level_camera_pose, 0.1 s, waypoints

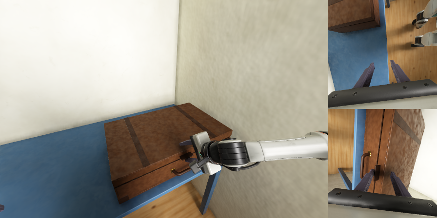R 96 440 390, -31 71 64, -31 -71 63, 61. L -343 325 93, -8 97 24, 50 25 -83, 60. Base. Head -24 30. Camera 597, 0 50 87, 100 0 0
R524610347469571564469429563061 L414581273492597524550525417060 B500500500 E500500

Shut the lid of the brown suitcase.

R524612347469571563468430564060 L414581273493597524549524417060 B501500500 E505504
